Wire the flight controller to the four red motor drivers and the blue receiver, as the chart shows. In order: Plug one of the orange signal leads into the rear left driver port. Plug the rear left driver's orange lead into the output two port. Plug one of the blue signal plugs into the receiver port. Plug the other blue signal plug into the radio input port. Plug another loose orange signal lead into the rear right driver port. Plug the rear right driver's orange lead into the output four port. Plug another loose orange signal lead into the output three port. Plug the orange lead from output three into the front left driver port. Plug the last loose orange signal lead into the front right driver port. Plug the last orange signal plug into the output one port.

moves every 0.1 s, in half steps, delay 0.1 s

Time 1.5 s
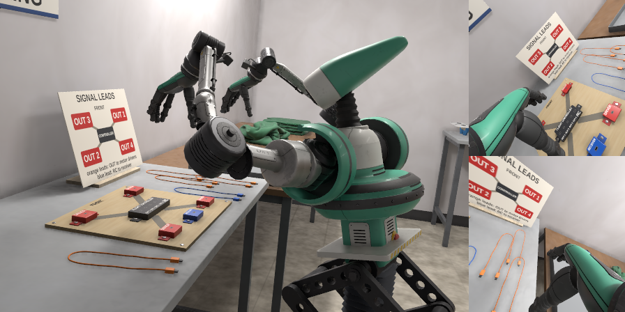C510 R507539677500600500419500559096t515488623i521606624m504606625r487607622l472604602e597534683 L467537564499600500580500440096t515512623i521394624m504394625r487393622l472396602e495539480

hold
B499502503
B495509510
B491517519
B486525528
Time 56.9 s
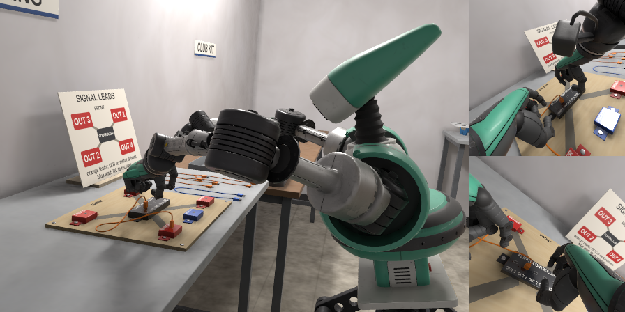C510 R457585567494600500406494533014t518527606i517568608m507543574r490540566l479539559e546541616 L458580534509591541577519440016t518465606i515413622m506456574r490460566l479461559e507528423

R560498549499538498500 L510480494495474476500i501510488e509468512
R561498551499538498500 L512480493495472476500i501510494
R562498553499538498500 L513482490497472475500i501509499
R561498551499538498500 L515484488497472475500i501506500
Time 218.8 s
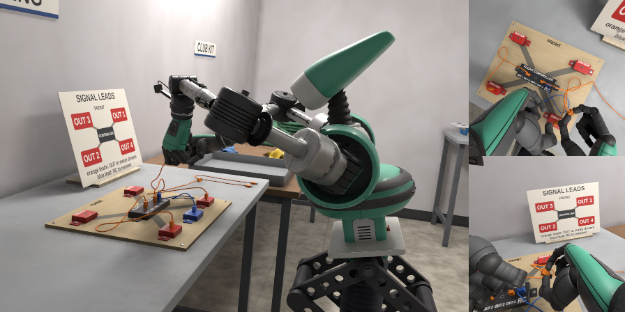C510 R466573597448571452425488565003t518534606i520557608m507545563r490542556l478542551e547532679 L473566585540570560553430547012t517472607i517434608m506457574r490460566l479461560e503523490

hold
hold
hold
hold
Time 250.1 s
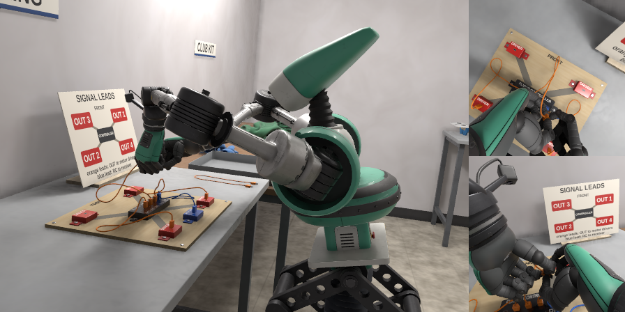C510 R452573580449571452424488564003t517534606i518558608m507545562r490543556l478542551e531531662 L455573581535566567550427547000t518465607i518444609m506456574r490460566l479461559e484525482

Lt502490493i503514492m500500497r500500497l500499498
Lt503482488i505521487l501500497
Lt503480486i505521485m500500497r500500497l501499497
Rt502506498 Lt503479486i505522485m500500497r500500497l501499497
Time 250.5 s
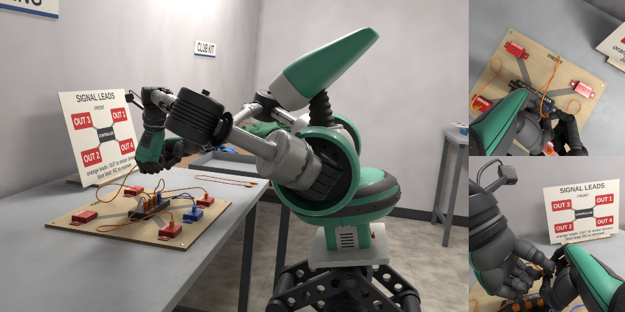C510 R452573580449571452424488564002t517535606i518558608m507545562r490543556l478542551e531531662 L455573581535566567550427547000t518464606i519445608m507456571r490460564l479461557e484525482

Lt503478485i505522484m500500497r500500497
Rt501504499i501494497 Lm500500497r500500497l500500498
Rt500502499i500498499 Lm500500497r500500497l500500498
Rt500499500i500501500
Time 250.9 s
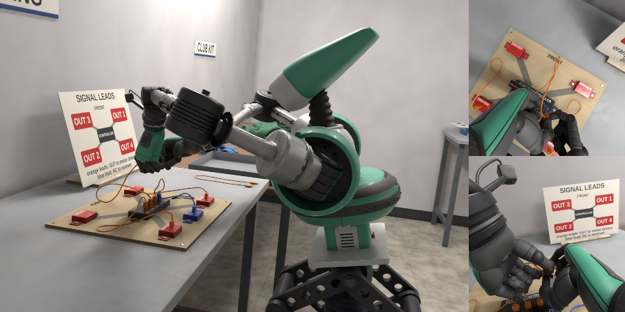C510 R452573580449571452424488564002t518535606i518558608m507545562r490543556l478542551e531531662 L455573581535566567550427547000t518464607i519445609m507456568r490460561l479460555e484525482

Rt500499500i500501500 Lm500500497r500499497l500499498
Rt500498501i500502500
Rt500497501i500502500
Rt500494501i499507500m500499502r500499501l500499501 Lm500499498r499499499l500499499
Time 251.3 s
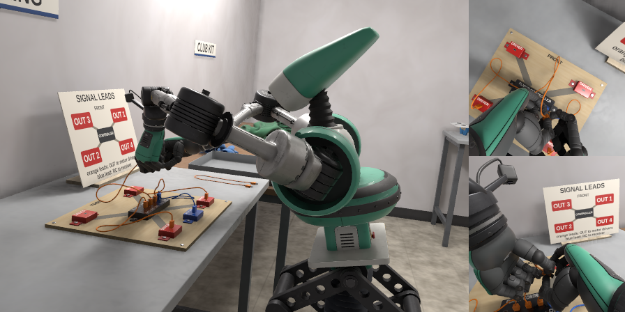C510 R452573580449571452424488564004t517533606i518560608m507545562r490543556l478542551e531531662 L455573582535566567550427547000t518464607i519445609m507456565r491459557l479459552e484525482

Rt499489500i498511500m500499506r500498504
Rt498487501i498515500l501498505
Rt497486507i498516507m500500506r500499507l501499503 Lr500499499
Rt497489506m499500506l501499506
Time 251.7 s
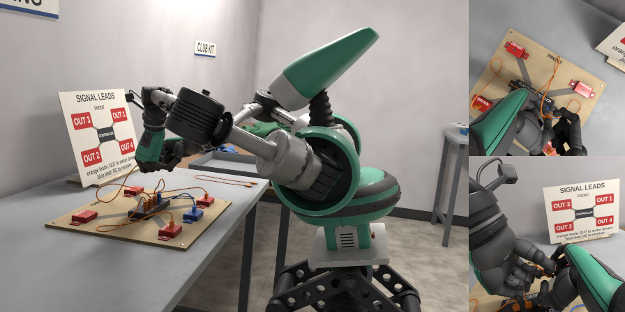C510 R452573580449571452424488564020t516522607i517571608m507544567r490541559l478541553e531531662 L455573582535566567550427547000t518464607i519445609m507455563r490458557l478458551e484525482

Rt498493504r500500504l500499504
Rm500500503r500500502l500499504
Rt501499501m500500502r500500502
R503498501
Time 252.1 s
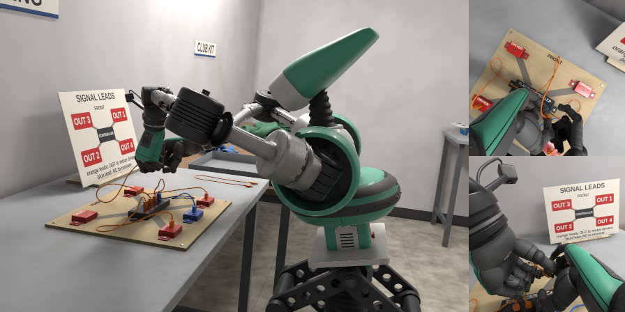C510 R452573580449571452424488564037t514511613i515583615m506544573r490541565l478539559e531531662 L455573582535566567550427547000t518464607i519445609m507455563r490457556l478458551e484525482

R507496508
R515494516
R526492528
R537488539 L500498500
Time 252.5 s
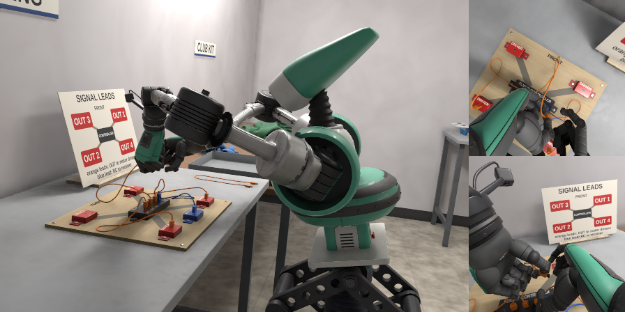C510 R454572582449571452424488564037t515511614i515583615m506544574r490541566l478539560e533531664 L455573581535566567550427547000t518464607i519445609m507455563r490457556l478458551e484525482

R542488546 L496498495499504503500
R538488543500498500500 L489500487498510507500
R520494522504492500500 L475502475494516513500
R499498498509484501500e515492505 L466504464491522516500
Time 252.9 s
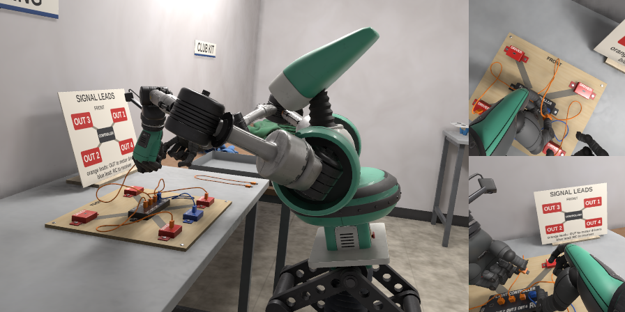C510 R462570591449571452424488563037t515511614i515583615m506544574r490541566l478539560e544533672 L453573580535568564554429545000t518464607i519445609m507455563r490457556l478458551e484525481

R474506474513476501500 L460504460490526519500
R459508456517470500500 L458504459491526521500
R452514448518466502500 L458504459492528523500
R449512447518466502500 L460504458492528523500
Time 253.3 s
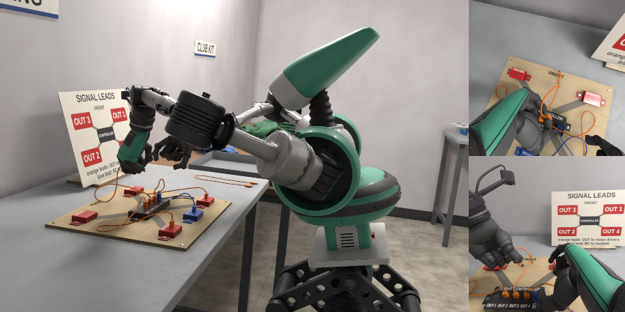C510 R456572584458576451413482546037t515511614i515583615m506544574r490541566l478539560e542531670 L444574571536577553571441537000t518464607i519445609m507455563r490457556l478458551e485526479

R450512445518466502500 L460504458491528521500e509500479
R450510445518464502500 L460504458489528522500
R450512445517464504500 L460504458489526522500
R448512445517466504500e454486449 L462504459491526521500
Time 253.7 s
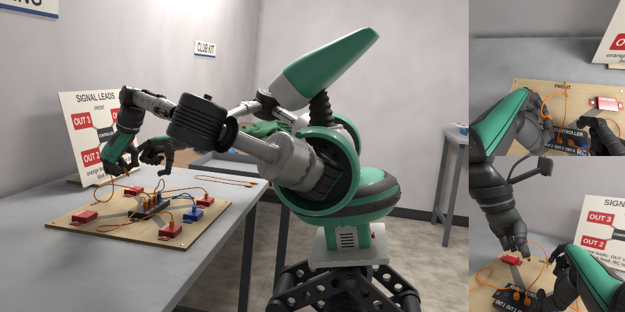C510 R446574573470582452405476519037t515511614i515583615m506544574r490541566l478539560e532529662 L435575561533586539586456524000t518464607i519445609m507455563r490457556l478458551e486527475

R450512445518466502500e456480444 L462506457491528521500
R450510445518466502500e458478437 L462504457492528523500
R457516450516468502500 L462504457492528523500
R465522460516470502500 L462506459489528522500
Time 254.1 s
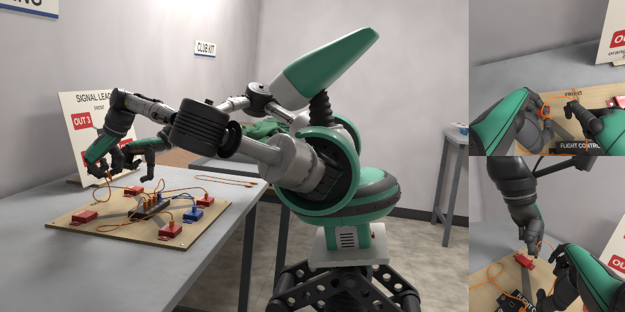C510 R436578561480588456404474492037t515511614i515583615m506544574r490541566l478539560e523525651 L426577552526593528596471508000t518464607i519445609m507455563r490457556l478458551e488529470

R475520475512478502500 L460504460489526522500
R487516488508486503500 L462506459491526521500
R497508497503492503500 L468514463492528523500e512508476
L476522473492528523500e511508478
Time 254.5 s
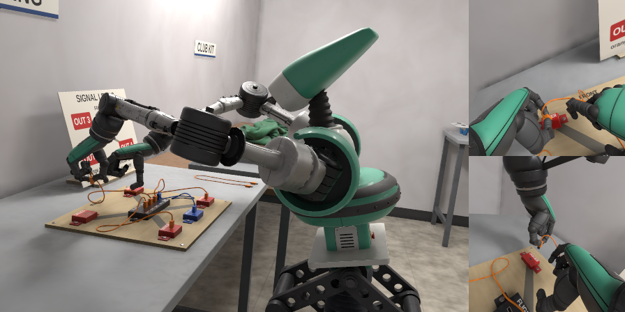C510 R432582557485591461407474476037t515511614i515583615m506544574r490541566l478539560e518525642 L418578543515597516598486489000t518464607i519445609m507455563r490457556l478458551e489532466

L488532485491526521500
L497544493492524518500
L499536498495518515500
L502526499496512510500
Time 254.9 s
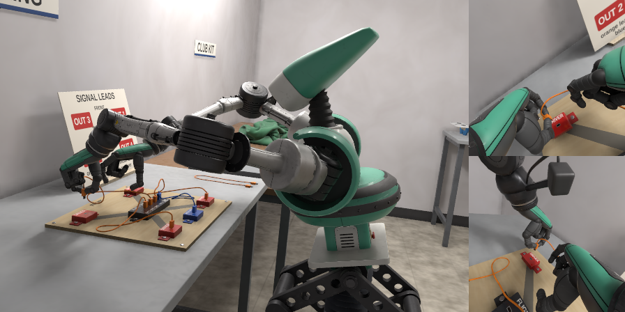C510 R432582557485591461407474475037t515511614i515583615m506544574r490541566l478539560e518526643 L415586539503600509596499471000t518464607i519445609m507455563r490457556l478458551e491535462

L503512501
hold
R500500500
hold
hold
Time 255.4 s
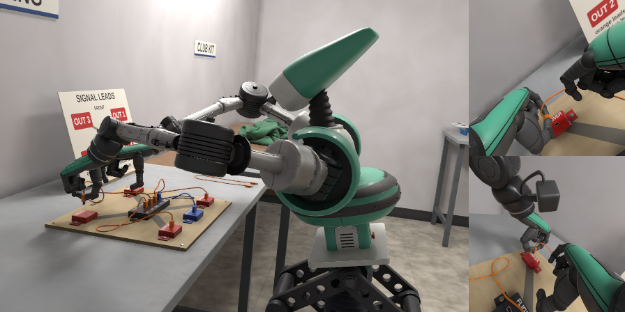C510 R432582557485591461407474475037t515511614i515583615m506544574r490541566l478539560e518526642 L415588539500600507595502468000t518464607i519445609m507455563r490457556l478458551e491536461

hold
Rt504510503i505493504
Rt505527501
Rt505532499i504493504
Rt504532496i501494503
